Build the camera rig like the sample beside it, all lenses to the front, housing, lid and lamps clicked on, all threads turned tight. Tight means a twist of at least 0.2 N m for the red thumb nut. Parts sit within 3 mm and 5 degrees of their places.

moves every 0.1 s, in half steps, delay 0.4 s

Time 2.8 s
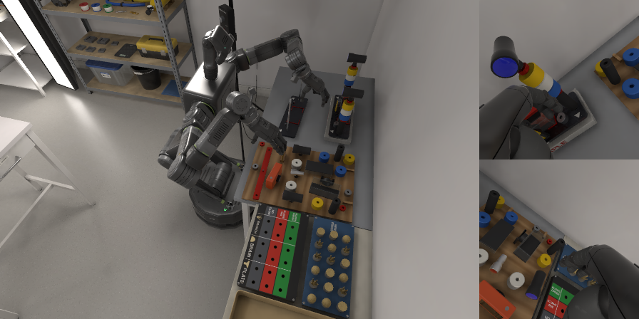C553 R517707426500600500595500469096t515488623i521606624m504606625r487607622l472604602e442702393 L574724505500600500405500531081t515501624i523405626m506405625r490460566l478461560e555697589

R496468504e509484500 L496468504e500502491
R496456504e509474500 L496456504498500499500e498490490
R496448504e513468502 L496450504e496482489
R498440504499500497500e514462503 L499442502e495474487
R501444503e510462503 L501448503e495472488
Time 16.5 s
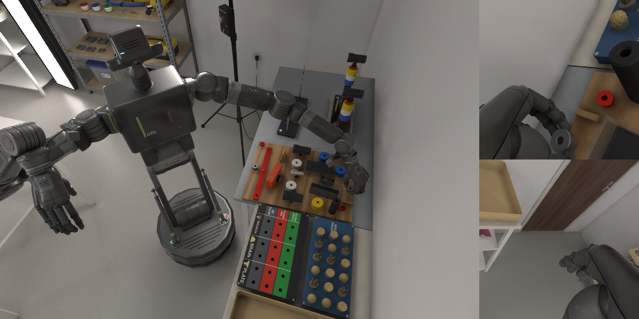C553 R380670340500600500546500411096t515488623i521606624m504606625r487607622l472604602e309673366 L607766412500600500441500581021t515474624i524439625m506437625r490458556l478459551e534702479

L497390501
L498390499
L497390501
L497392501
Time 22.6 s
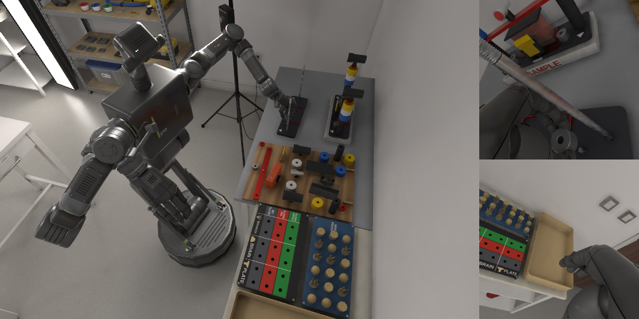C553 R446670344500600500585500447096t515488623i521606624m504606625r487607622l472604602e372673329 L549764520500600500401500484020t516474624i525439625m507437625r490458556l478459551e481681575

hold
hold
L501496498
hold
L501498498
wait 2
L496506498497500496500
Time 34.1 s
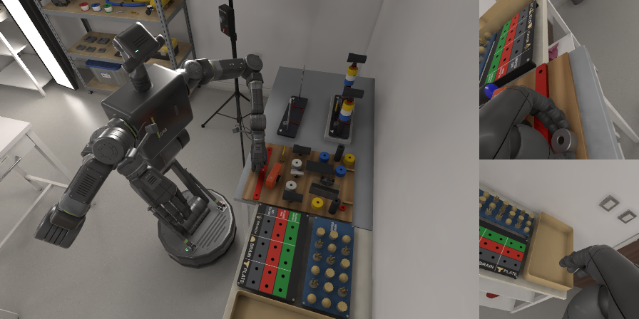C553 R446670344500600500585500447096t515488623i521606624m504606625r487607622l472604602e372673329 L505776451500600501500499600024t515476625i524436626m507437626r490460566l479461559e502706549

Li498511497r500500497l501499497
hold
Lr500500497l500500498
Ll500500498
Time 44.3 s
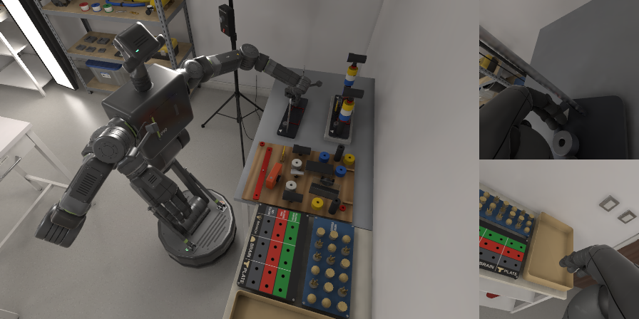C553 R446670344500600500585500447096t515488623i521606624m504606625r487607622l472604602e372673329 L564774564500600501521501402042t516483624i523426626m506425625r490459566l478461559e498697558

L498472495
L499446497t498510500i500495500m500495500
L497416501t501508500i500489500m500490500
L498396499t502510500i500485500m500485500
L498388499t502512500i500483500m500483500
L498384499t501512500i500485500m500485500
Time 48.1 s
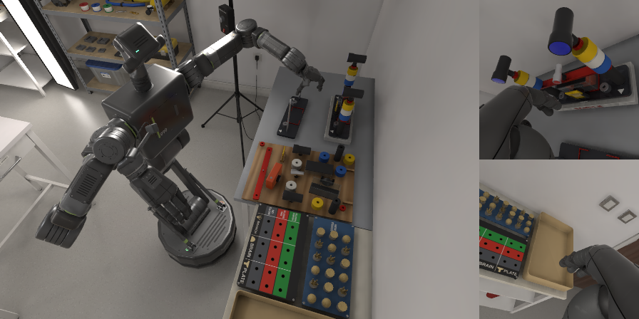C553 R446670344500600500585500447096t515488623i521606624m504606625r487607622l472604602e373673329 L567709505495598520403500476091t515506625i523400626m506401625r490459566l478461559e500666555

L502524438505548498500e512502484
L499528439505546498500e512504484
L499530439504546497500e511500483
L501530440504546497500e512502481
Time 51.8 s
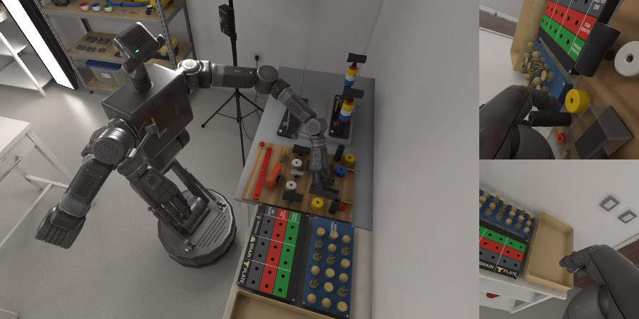C553 R446670344500600500585500447096t515488623i521606624m504606625r487607622l472604602e372673329 L576756421543589482538500592090t515506625i523400626m506401625r490459566l478461559e519694508

L518538495
L518536495
L513526495
L508520497
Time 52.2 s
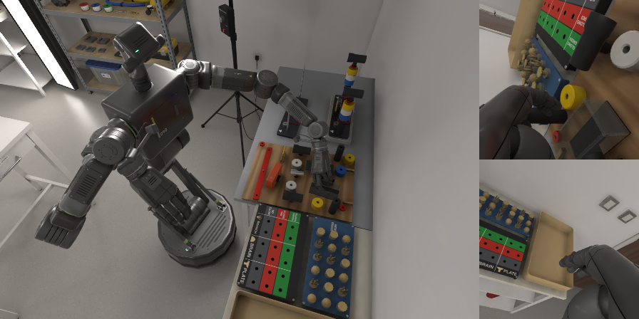C553 R446670344500600500585500447096t515488623i521606624m504606625r487607622l472604602e372673329 L578761420543589482538500592090t515506625i523400626m506401625r490459566l478461559e518697504

hold
L499502502
hold
hold
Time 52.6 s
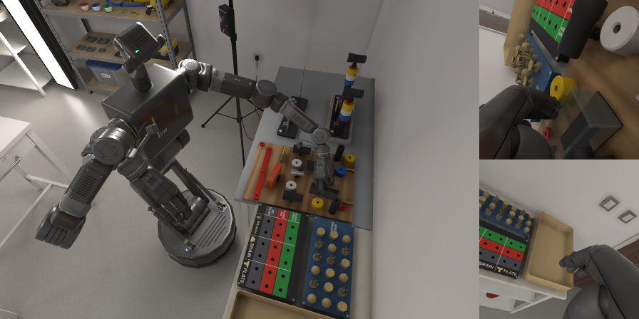C553 R446670344500600500585500447096t515488623i521606624m504606625r487607622l472604602e372673329 L582769419543588481539501592090t515506625i523400626m506401625r490459566l478461559e516703496

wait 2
Lt500496500i500504500m500505500
hold
L499498502m500505500
Lt500497500i500503500m500505500
Lt500497500i500503500m500505500
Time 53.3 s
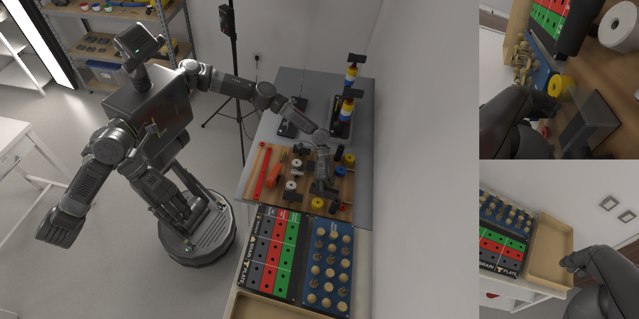C553 R446670344500600500585500447096t515488623i521606624m504606625r487607622l472604602e372673329 L582770419543588481539500592090t515506625i523400626m506401625r490459566l478461559e515704494

Lt500497500i500503500m500505500
Lt500497500i500503500m500505500
Lt500497500i500503500m500500499
Lt500497500i500503500m500499500
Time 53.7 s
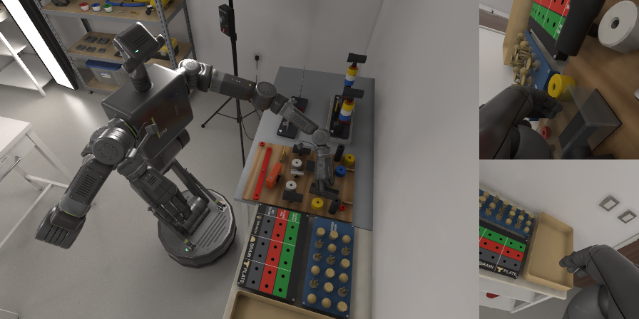C553 R446670344500600500585500447096t515488623i521606624m504606625r487607622l472604602e372673329 L582770418543588481539500592080t515501625i523405626m506407625r490459566l478461559e515704494

Lt500502500i500503500
Li500503500
Lt500492500m500504500
Lt501470498i499512500m500514498r500500497l501500498
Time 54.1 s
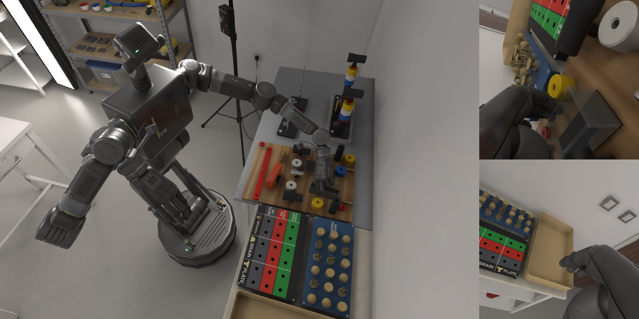C553 R446670344500600500585500447096t515488623i521606624m504606625r487607622l472604602e372673329 L582770418543588481539500592072t515497625i523409626m506411625r490459566l478461559e515704494

Lt503452490i499522498m499523495
Lt504448487i498527497m499526494r500500497l501500497
Lt504448485i498529496m499528493r500500497
Ll500500498
Lr500500497l500500498
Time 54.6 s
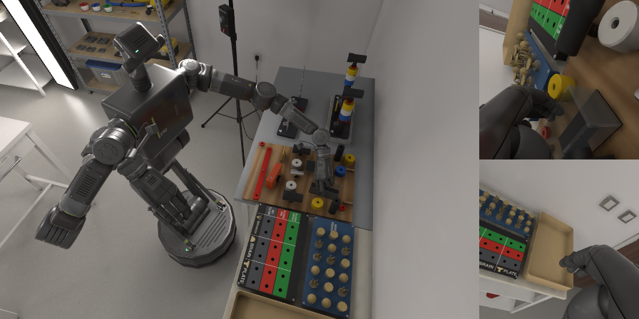C553 R446670344500600500585500447096t515488623i521606624m504606625r487607622l472604602e372673329 L582770419543588481539500592068t515495625i523412626m506412625r490459565l479461559e515704494

Ll500499498
Lr499500497l500499498
hold
Lr500499498l500499498
L498484504
L498462504e510474516
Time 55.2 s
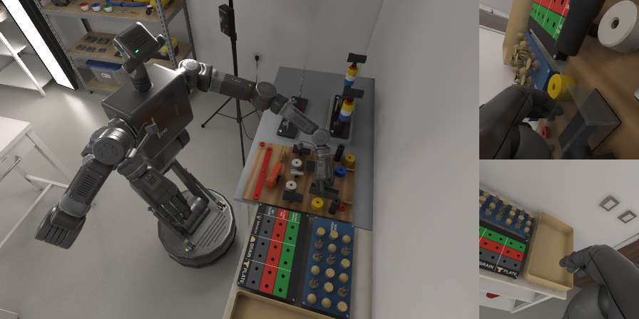C553 R446670344500600500585500447096t515488623i521606624m504606625r487607622l472604602e372673329 L582770418543588481539500592066t515493625i523412626m506412625r491460560l479460554e515704494

L499434511500496500500t503449485r500499499l500499499e515454537
L494410521500492500500e517440560
L490398538500486500500e516432577
L488398547500482500500r499499499e507426581
L488402552500480500500e502428572
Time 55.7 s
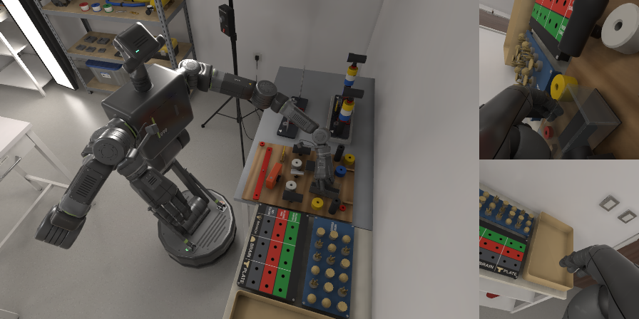C553 R446670344500600500585500447096t515488623i521606624m504606625r487607622l472604602e372673329 L582767419543588481539500592066t516493625i523412626m506412625r490459557l478459552e516702496

L490400551499480502500
L488404552499482502500
L489400553500480500500
L488404552500480500500e483446552
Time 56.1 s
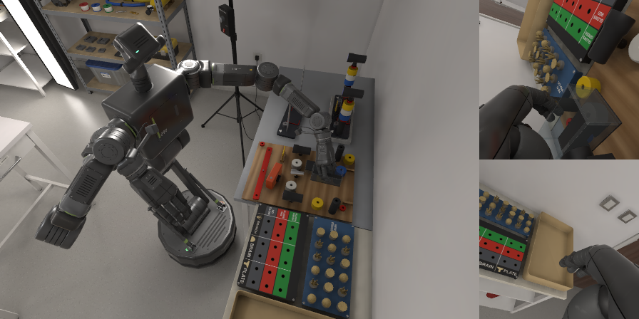C553 R446670344500600500585500447096t515488623i521606624m504606625r487607622l472604602e372673329 L581748425545588486530500595066t515493625i523412626m506412625r490458557l478458551e519688511

L488402552500480500500e481448548
L489402553500480500500e478452545
L489406553500478500500e477460542
L487414558499476502500e474464543
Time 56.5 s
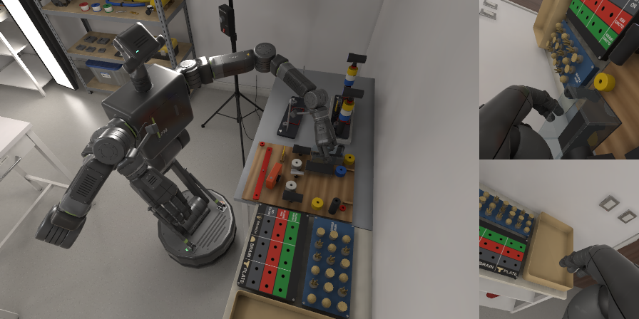C553 R446670344500600500585500447096t515488623i521606624m504606625r487607622l472604602e372673329 L579728436546588492516500599066t515493625i523412626m506412625r490457556l478458551e517675525

L486422569499474502500
L484442577500472500500
L483460583502468501500
L483476588502466501500
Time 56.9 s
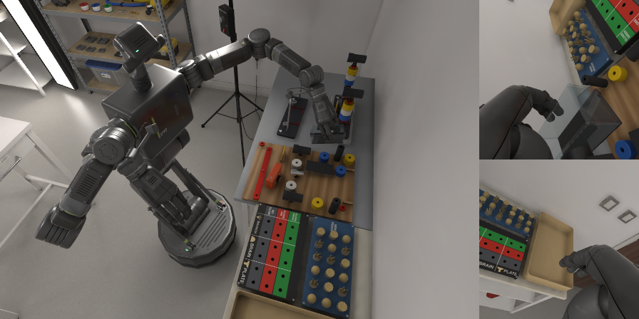C553 R446670344500600500585500447096t515488623i521606624m504606625r487607622l472604602e372673329 L577708448547588499501500600066t515493625i523412626m506412625r490457556l478458551e512665535

L484488590500464500500
L483494590500466500500
L483496590500466500500
L483496590500464500500t502449485i499529496
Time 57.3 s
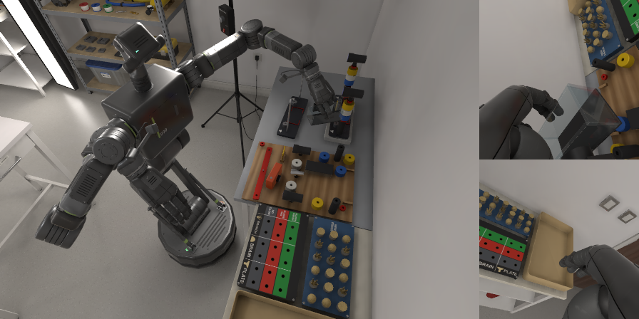C553 R446670344500600500585500447096t515488623i521606624m504606625r487607622l472604602e373673329 L574696463546588508481501598066t515493625i523412626m506412625r490457556l478458551e506662546

L483498590502464501500
L483496588502464501500
L485498589502466501500
L484496590500466500500
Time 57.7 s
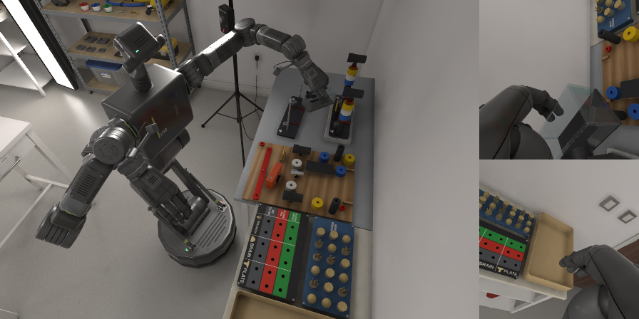C553 R446670344500600500585500447096t515488623i521606624m504606625r487607622l472604602e373673329 L571695483543588519457501590066t515493625i523412626m506412625r490457556l478458551e498666558

L484498590500464500500
L483498590502464501500
L485496589502464501500
L486504587500466500500t506449485
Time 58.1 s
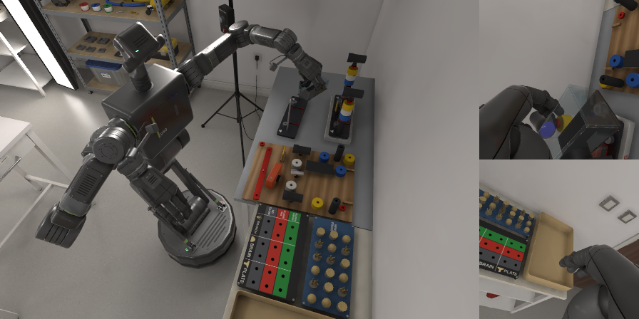C553 R446670344500600500585500447096t515488623i521606624m504606625r487607622l472604602e373673329 L568695502536588530435501576066t513493624i524412626m506412625r490457556l478458551e491673567

L486516582501468498500
L487540572502472501500e469540518
Re498498499 L490566555502478501500e470542516
L495590533502486501500
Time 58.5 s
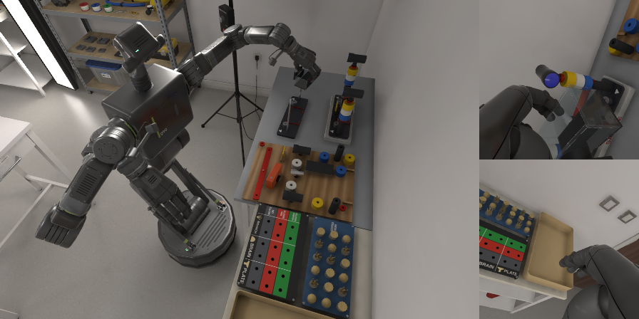C553 R446670344500600500585500447096t515488623i521606624m504606625r487607622l472604602e373673329 L564695522527589538418501557066t513493624i524412626m506412625r490457556l478458551e485680572

L498602513
L497614501500498500500
L497612496e479520507
L499612497e486506506
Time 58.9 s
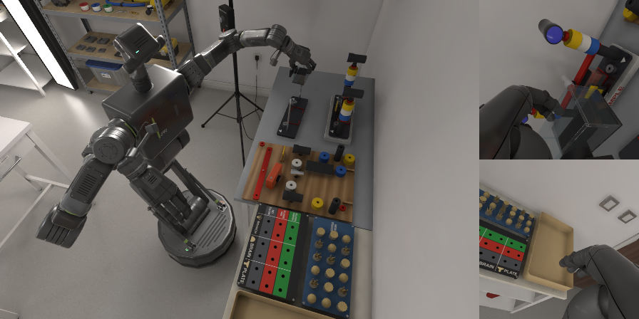C553 R446670344500600500585500447096t515488623i521606624m504606625r487607622l472604602e373673329 L561703538518589543408500539066t514493624i524412626m506412625r490457556l478458551e478688576

L501610498e496484504
L498612499e509468500
L499610497e524466492
L499600497e530472488
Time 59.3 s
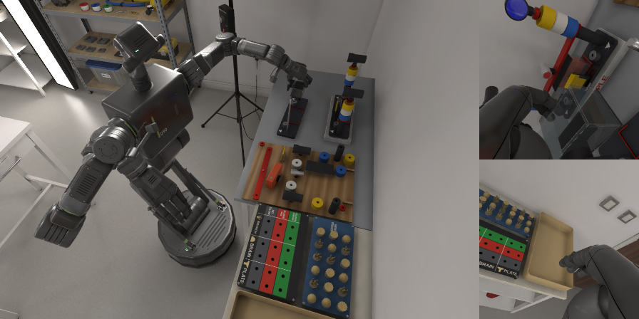C553 R446670344500600500585500447096t515488623i521606624m504606625r487607622l472604602e372673329 L561727539517588543407500536066t514493624i524412626m506412625r490457556l478458551e472692579

L499576497t506449485e531480486
L499548497e524488487
L499518497
hold
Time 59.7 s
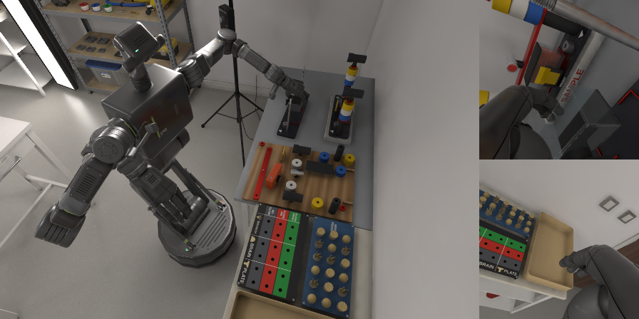C553 R446670344500600500585500447096t515488623i521606624m504606625r487607622l472604602e372673329 L561751540517588543407500536066t514493624i524412626m506412625r490457556l478458551e474687579

hold
hold
hold
L499496497
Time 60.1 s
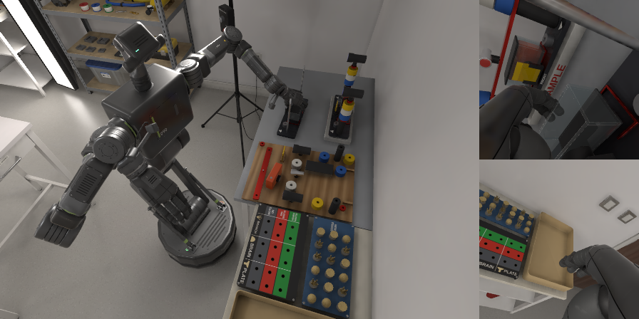C553 R446670344500600500585500447096t515488623i521606624m504606625r487607622l472604602e372673329 L561763539517588543407501536066t516493624i524412626m506412625r490457556l478458551e479684576

L500496496
hold
hold
hold
L501500498501500503500
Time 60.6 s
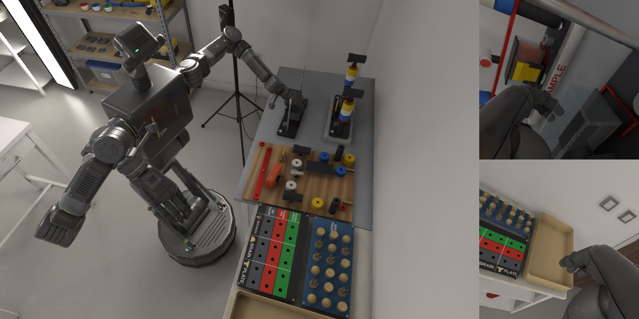C553 R446670344500600500585500447096t515488623i521606624m504606625r487607622l472604602e372673329 L561762539517589543407501536066t516493624i524412626m506412625r490457556l478458551e479684576

L501502498499502506500
L502502496498502508500
L502502496496502507500
L502502496496502507500
L500504496498502508500
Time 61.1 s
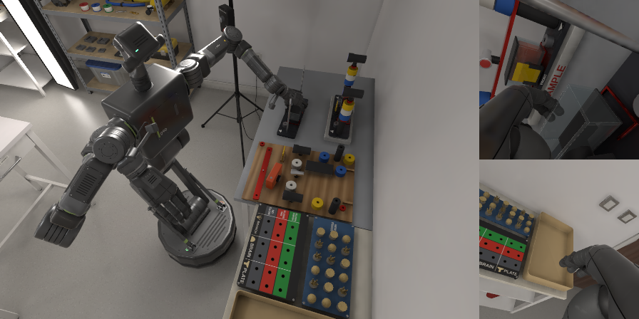C553 R446670344500600500585500447096t515488623i521606624m504606625r487607622l472604602e372673329 L561763539517589543407500536066t516493624i524412626m506412625r490457556l478458551e479684576

L499506497t503448485m500528493
L499510497
L500506500
L501500503
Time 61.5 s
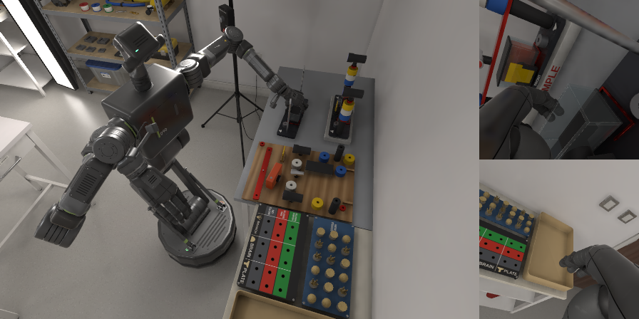C553 R446670344500600500585500447096t515488623i521606624m504606625r487607622l472604602e372673329 L561764539512590541407495538066t516493624i524412626m506412625r490457556l478458551e480684575

L502498505
L500498504503500499500
L498502499505500498500
L498504495508500497500
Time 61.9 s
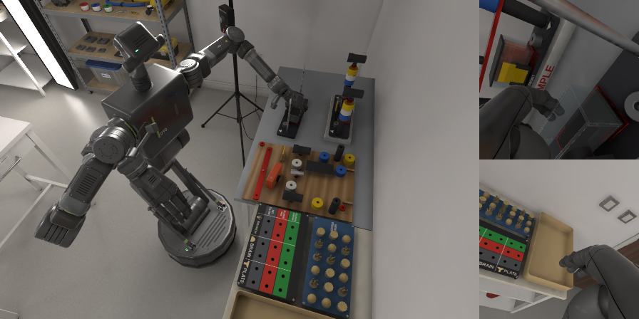C553 R446670344500600500585500447096t515488623i521606624m504606625r487607622l472604602e372673329 L561766538510591541408493538066t515493624i524412626m507412625r490457556l478458551e482684574

L501502494508500497500
L503500495
L502500496501500498500
L502500496497500496500
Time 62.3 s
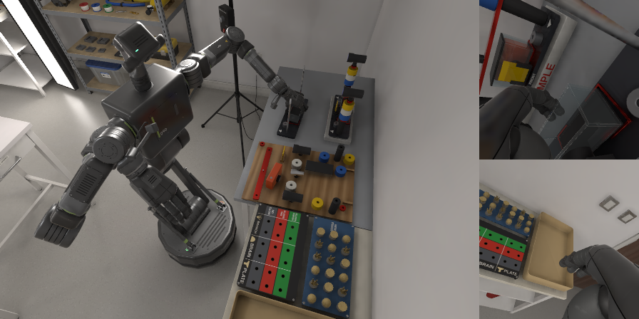C553 R446670344500600500585500447096t515488623i521606624m504606625r487607622l472604602e372673329 L562766539511590542408493538066t515493624i524412626m508412625r490457556l478458551e482684574

L498502499496500489500
L496504500495500487500
L496502500496502489500
L496500498
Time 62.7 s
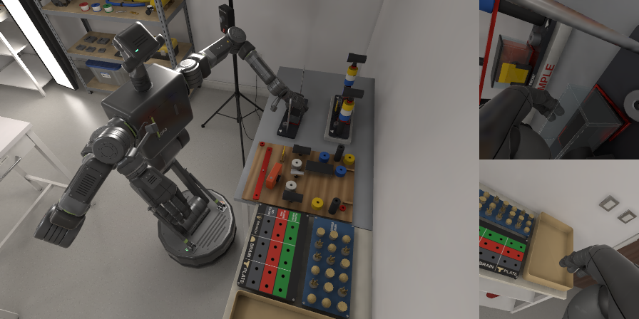C553 R446670344500600500585500447096t515488623i521606624m504606625r487607622l472604602e372673329 L562767539512588545407494537066t515493624i524412626m507412625r490457556l478458551e483684573

hold
hold
hold
L499500497
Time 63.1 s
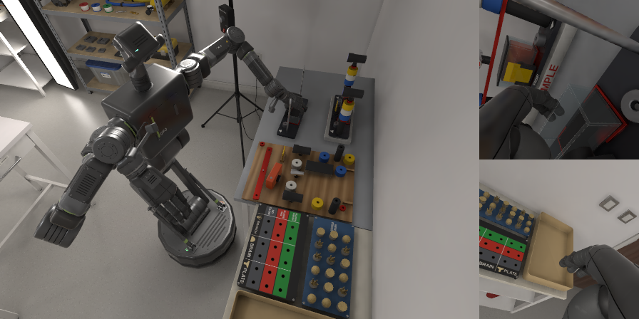C553 R446670344500600500585500447096t515488623i521606624m504606625r487607622l472604602e372673329 L561768539519588543407501537066t515494624i524412626m507412625r490457556l478458551e482684574

L499506497
L499512497t505448485i497528496
L499518497
L501524498
L500528500
L499532502
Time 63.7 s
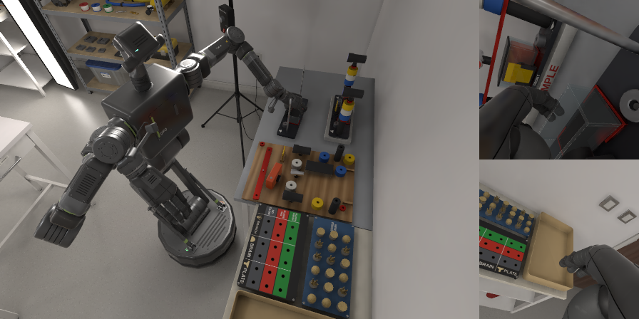C553 R446670344500600500585500447096t515488623i521606624m504606625r487607622l472604602e372673329 L561768539519588543407502537066t515494624i524413626m507412625r490457556l478458551e482684574

L499532502t507447485i500526497m500526494
hold
hold
hold
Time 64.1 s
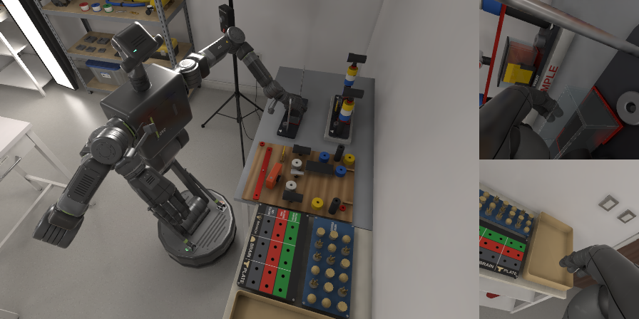C553 R445670344500600500585500447096t515488623i521606624m504606625r487607622l472604602e372673329 L561769538520588543407503537066t512494624i522413625m506413625r490457556l478458551e483684573

L500518504498504504500
L500508504
L500500504
L499494502
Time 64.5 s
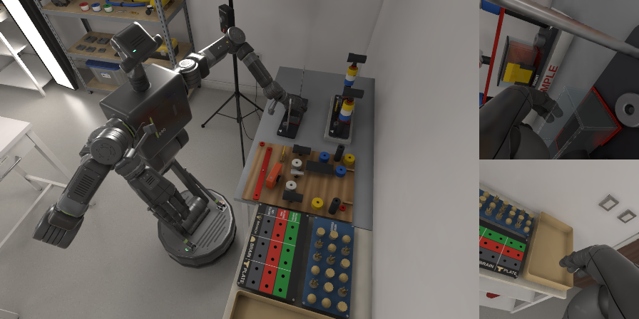C553 R445670344500600500585500447096t515488623i521606624m504606625r487607622l472604602e372673329 L561769538520588544407503536066t510494624i521414625m504413625r490457556l478458551e484684573

L500494500
hold
hold
L499494497
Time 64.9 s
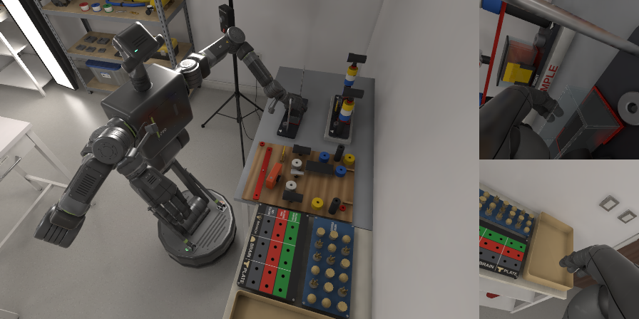C553 R446670344500600500585500447096t515488623i521606624m504606625r487607622l472604602e372673329 L561768538519588543407502537066t513494624i523413625m506413625r490457556l478458551e482684574

L499492497t504447485
hold
hold
hold
L499496497t500472497i499514499m500514498
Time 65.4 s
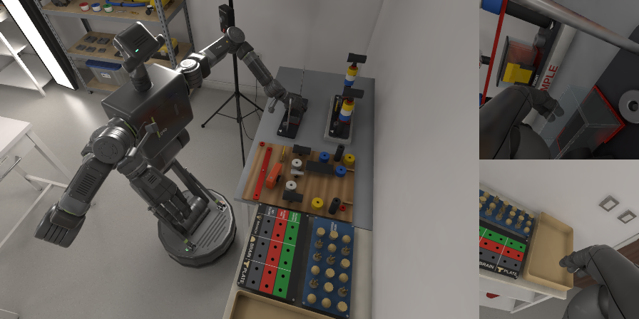C553 R446670344500600500585500447096t515488623i521606624m504606625r487607622l472604602e372673329 L561768539519588543407502537066t514494624i523413626m506413625r490457556l478458551e482684574

Lt499500500i499500500m500501500
Lt500501500i500499500m500499500
Lt500501500i500498500m500498500
Lt500501500i500498500m500498500
Lt500501500i500497500m500498500
Lt500508499i500492500m500493500r500501502l500501503
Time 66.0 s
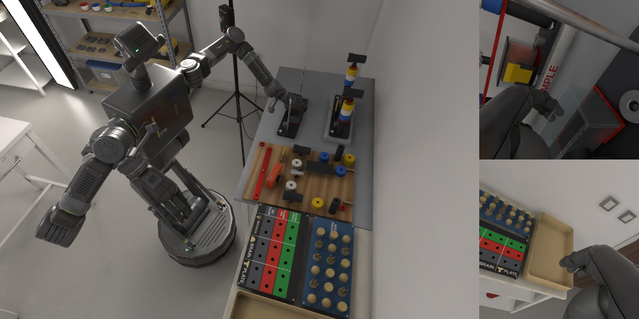C553 R446670344500600500585500447096t515488623i521606624m504606625r487607622l472604602e372673329 L561768538519588543407502538068t514495624i523412625m506412625r490457556l478458551e482684574

Lt501508500i500491500m500489500r500502506
Lt501505500i500493500m500493500l501502506
Lt500500501i500498500m500498500l500501503
L497500501i500502500m500503500r500500502l500500503
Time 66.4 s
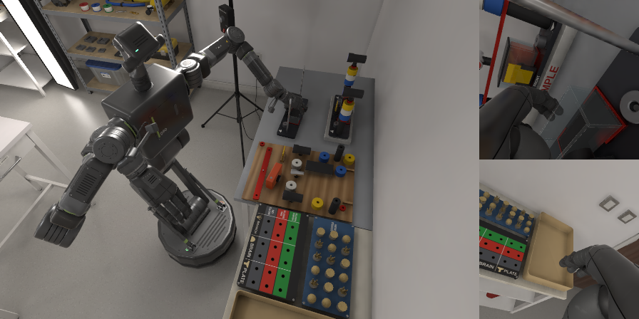C553 R446670344500600500585500447096t515488623i521606624m504606625r487607622l472604602e372673329 L561768538519588543407502538074t514498624i523409626m506410625r490457556l478458551e481684574

Lt500498500i500503500r500500502l500500502
L500500500
Lr500500502
Lr500500502l501500501
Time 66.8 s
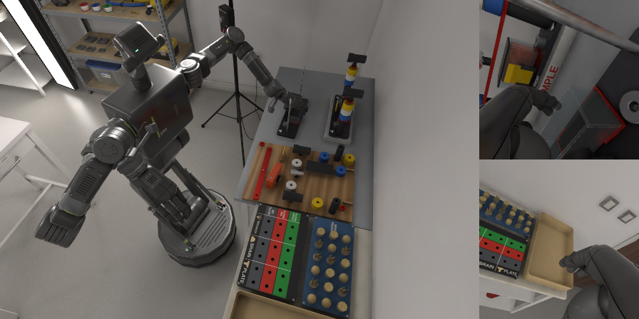C553 R446670344500600500585500447096t515488623i521606624m504606625r487607622l472604602e372673329 L561768538519588543407502538090t515505624i523400626m507401625r490459562l478460556e481684574

hold
L498486499
L498466499l500501501
L496440494500506500500t500493500i500505500m500505500
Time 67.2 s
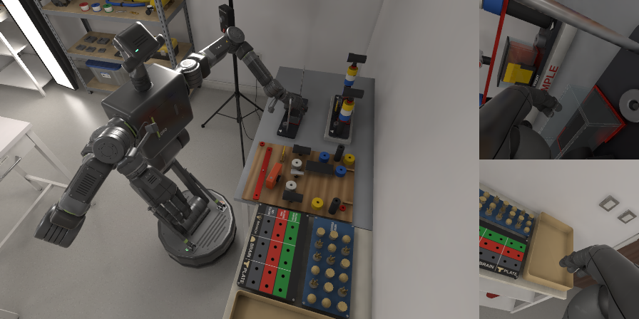C553 R446670344500600500585500447096t515488623i521606624m504606625r487607622l472604602e372673329 L561768539519588543407502538085t515503624i523403626m506403625r490459564l478460558e481684574

L493422483499516502500t500487500i500510500m500511500
L489414472497524501500t500487500i500511500m500512500
L487414467497530501500t500489500i501511500m500512500
L485416463496536503500t500495500i501504500m500505500
